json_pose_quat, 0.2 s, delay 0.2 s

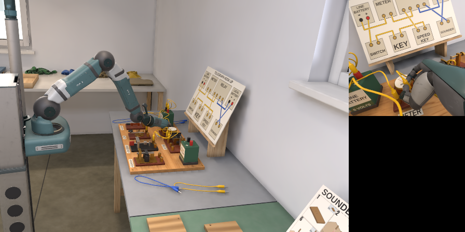R 707 161 78, 50 67 -55, 79 -61 -2, 0, tips 17 36 106, 19 56 108, 7 45 63. Base. Camera 38 -1443 755, 39 86 -33, 92 -39 7
{"arm": {"position": [0.707, 0.161, 0.078], "rotation": [0.217, -0.792, -0.385, -0.421], "gripper": 0.000, "thumb": [0.017, 0.036, 0.106], "index": [0.019, 0.056, 0.108], "middle": [0.007, 0.045, 0.063]}, "base": [0.000, 0.000, 0.000]}

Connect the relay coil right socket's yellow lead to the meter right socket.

{"arm": {"position": [0.708, 0.161, 0.072], "rotation": [0.216, -0.793, -0.385, -0.421], "thumb": [0.020, 0.055, 0.095], "index": [0.022, 0.038, 0.095]}}
